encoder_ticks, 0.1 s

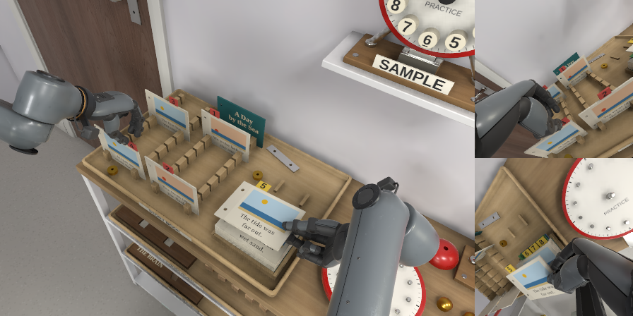R joints 40 45 -29 74 96 -90 92, 594 -185 115, -28 93 -22, 12 -20 -97, 0, tips 16 40 123, 24 53 125, 6 52 123, -13 42 57. L joints 38 79 -62 136 23 -69 87, 519 203 156, 11 2 -99, -99 -11 -11, 12, tips 17 -32 123, 25 -61 125, 6 -61 124, -13 -41 66. Torso joints 639. Base. Camera 252 -340 727, 50 43 -75, 67 -74 2
2498,2565,1716,2893,3143,1022,3099,0,16,40,123,24,53,125,6,52,123,-13,42,57,2484,2947,1343,3591,2309,1264,3037,12,17,-32,123,25,-61,125,6,-61,124,-13,-41,66,639,0,0,2048

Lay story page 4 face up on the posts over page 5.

2497,2563,1714,2892,3140,1025,3100,0,21,68,108,22,34,116,6,39,116,-13,42,58,2484,2947,1343,3591,2309,1264,3037,12,17,-32,123,24,-61,125,6,-60,124,-13,-41,67,639,0,0,2048
